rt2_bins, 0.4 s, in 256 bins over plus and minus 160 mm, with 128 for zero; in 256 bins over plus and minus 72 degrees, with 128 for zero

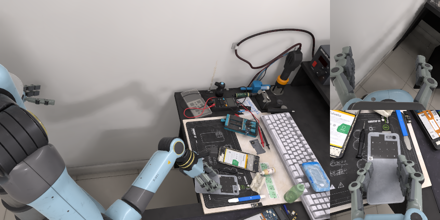R 428 -536 779, 30 -66 -69, -82 -55 18, 46. L 288 173 853, 82 -21 -54, -11 -97 21, 104. Camera -21 -603 1656, 53 35 -77, 60 -80 5

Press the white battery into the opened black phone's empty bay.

0 115 147 129 128 128 128 142 128 128 128 128 128 128 0
